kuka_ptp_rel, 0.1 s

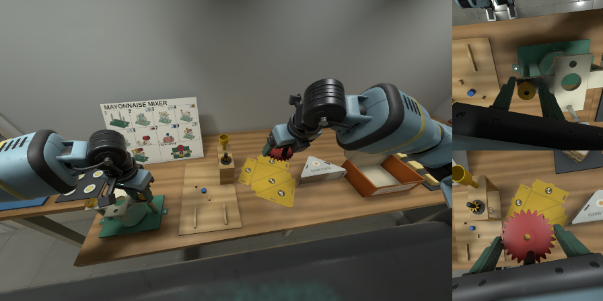R joints 87 55 -67 127 -107 96 61, 421 -228 249, 37 3 -93, 12 -99 1, 89. L joints 95 51 -93 119 -96 87 -130, 380 220 139, 0 2 -100, 32 95 2, 41. Torso joints 512. Base. Head -8 44. Camera 101 -12 581, 71 -10 -70, -14 -99 0

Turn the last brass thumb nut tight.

R: GRIP(77.8)
L: GRIP(43.7)
